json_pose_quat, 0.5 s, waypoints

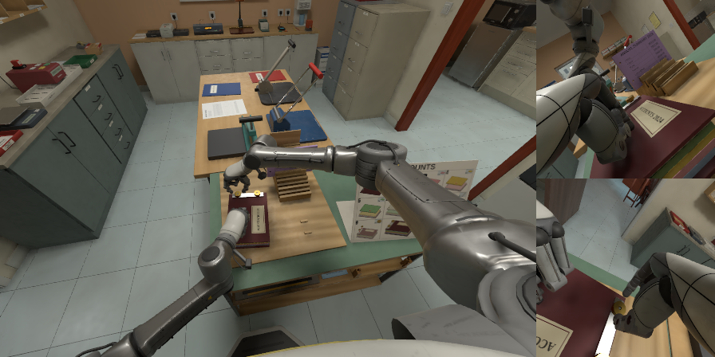R 654 19 963, 0 0 -100, 16 99 0, 19, tips 15 26 133, 16 75 135, 7 47 80, -11 43 71. L 538 -4 930, 53 -24 -81, -74 33 -58, 0, tips 22 -48 87, 19 -48 133, 7 -47 80, -11 -43 71. Base. Head -10 48. Camera 133 -13 1604, 66 -12 -74, -17 -98 0
{"right": {"position": [0.654, 0.019, 0.963], "rotation": [0.002, -0.079, -0.997, -0.001], "gripper": 0.019, "thumb": [0.015, 0.026, 0.133], "index": [0.016, 0.075, 0.135], "middle": [0.007, 0.047, 0.080], "ring": [-0.011, 0.043, 0.071]}, "left": {"position": [0.538, -0.004, 0.930], "rotation": [0.165, -0.519, 0.799, -0.256], "gripper": 0.000, "thumb": [0.022, -0.048, 0.087], "index": [0.019, -0.048, 0.133], "middle": [0.007, -0.047, 0.080], "ring": [-0.011, -0.043, 0.071]}, "base": [0.000, 0.000, 0.000], "head": [-0.174, 0.837]}

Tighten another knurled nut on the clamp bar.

{"right": {"position": [0.654, 0.021, 0.976], "rotation": [0.001, -0.076, -0.997, -0.001], "gripper": 0.020, "thumb": [0.015, 0.025, 0.134], "index": [0.016, 0.076, 0.135], "ring": [-0.011, 0.043, 0.072]}, "left": {"position": [0.536, -0.004, 0.921], "rotation": [0.164, -0.520, 0.800, -0.250], "thumb": [0.023, -0.047, 0.087], "index": [0.021, -0.039, 0.129]}, "head": [-0.176, 0.837]}
